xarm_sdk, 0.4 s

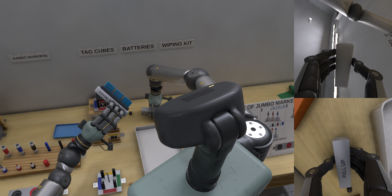R 652 -345 23, -6 6 -100, -73 68 8, 29, tips 0 -25 145, 23 21 147, 0 21 147, -23 22 147. L 451 0 454, 5 -86 51, 79 -28 -55, 33, tips 0 27 144, 23 -24 146, 0 -24 146, -23 -24 146. Base. Camera -73 247 1071, 57 -42 -71, -59 -81 1
right.set_servo_cartesian([651.7, -345.2, 22.5, 175.4, 0.1, -132.9])
right.set_gripper_position(193)
right.move_thumb(0.0, -25.0, 145.5)
right.move_index(23.0, 21.2, 146.8)
right.move_middle(0.0, 21.4, 146.7)
right.move_ring(-23.0, 21.6, 146.8)
left.set_servo_cartesian([451.1, 0.5, 454.3, -47.0, 41.6, -145.2])
left.set_gripper_position(225)
left.move_thumb(0.0, 27.1, 144.4)
left.move_index(23.0, -23.9, 146.2)
left.move_middle(0.0, -24.0, 146.3)
left.move_ring(-23.0, -24.0, 146.4)
base.move(0.0, 0.0, 0.0)

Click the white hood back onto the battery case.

right.set_servo_cartesian([651.7, -345.4, 22.2, 175.4, 0.1, -132.9])
right.set_gripper_position(72)
right.move_thumb(0.0, 11.9, 126.1)
right.move_index(23.0, 2.3, 139.6)
right.move_middle(0.0, 2.4, 139.5)
right.move_ring(-23.0, 2.6, 139.6)
left.set_servo_cartesian([451.1, 0.0, 454.7, -46.9, 41.7, -145.2])
left.set_gripper_position(125)
left.move_thumb(0.0, -7.5, 128.6)
left.move_index(23.0, -3.3, 139.0)
left.move_middle(0.0, -4.9, 140.2)
left.move_ring(-23.0, -5.1, 140.4)
base.move(0.0, 0.1, 0.0)
